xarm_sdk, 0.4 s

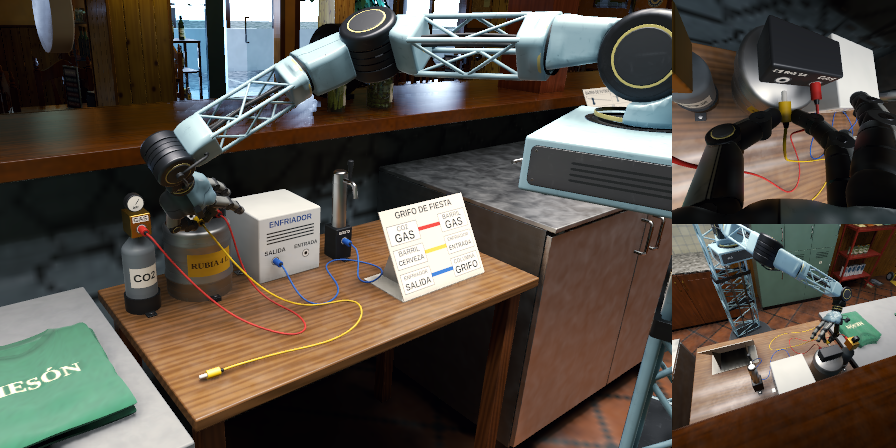R 919 161 228, 37 -58 -72, -41 -80 44, 10, tips 0 -15 174, 30 94 177, 0 18 177, -30 95 177. Base. Camera -38 1040 716, 51 -78 -36, -83 -55 3
arm.set_servo_cartesian([918.7, 161.4, 227.7, 148.8, -32.3, -9.0])
arm.set_gripper_position(55)
arm.move_thumb(0.0, -15.2, 173.8)
arm.move_index(30.3, 94.5, 176.6)
arm.move_middle(0.0, 18.0, 177.4)
arm.move_ring(-30.3, 94.5, 176.6)
base.move(0.0, 0.0, 0.0)

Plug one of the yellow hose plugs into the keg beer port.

arm.set_servo_cartesian([930.0, 158.4, 228.2, 148.9, -32.3, -9.0])
arm.set_gripper_position(0)
arm.move_thumb(0.0, 11.2, 159.6)
arm.move_middle(0.0, -30.0, 146.4)
arm.move_ring(-30.3, 95.3, 175.8)
